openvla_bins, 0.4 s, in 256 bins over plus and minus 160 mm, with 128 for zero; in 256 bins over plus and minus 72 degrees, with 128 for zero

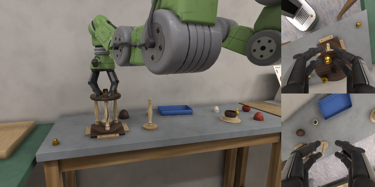R 109 -110 915, 0 98 20, 96 5 -28, 37, tips 18 -27 147, 18 26 147, -18 26 147, -18 -26 147. L -148 -3 751, 1 98 20, -98 -2 17, 27, tips 18 22 147, 18 -21 146, -18 -22 146, -18 22 147. Base. Camera 334, -1 -98 -20

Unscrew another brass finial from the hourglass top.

128 128 128 128 128 128 75 128 128 128 128 128 128 128 128 128 128 128 128 121 130 133 129 192 140 33 128 122 128 128 131 128 128 132 128 128 124 128 128 128 128
